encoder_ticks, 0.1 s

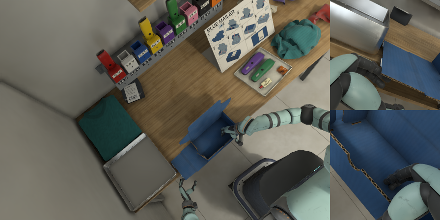R joints 47 13 -52 96 60 -99 87, 408 77 26, -31 15 -94, 92 31 -25, 80, tips 13 -9 104, 18 84 105, 4 82 104. L joints -18 30 15 96 118 -50 14, 362 376 -7, 36 -86 -37, -90 -43 12, 39, tips 13 -13 105, 18 -65 106, 3 -65 105. Torso joints 258. Base. Camera 245 323 1268, 38 -5 -92, -56 -81 -19
2578,2191,1453,3142,2735,920,3042,80,13,-9,104,18,84,105,4,82,104,1844,2393,2221,3135,3387,1483,2202,39,13,-13,105,18,-65,106,3,-65,105,258,0,0,2048

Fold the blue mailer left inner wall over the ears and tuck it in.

2577,2188,1454,3124,2748,926,3032,79,13,-7,104,18,84,105,4,83,105,1837,2411,2218,3166,3368,1500,2237,39,13,-14,105,18,-65,106,3,-65,105,258,0,0,2048
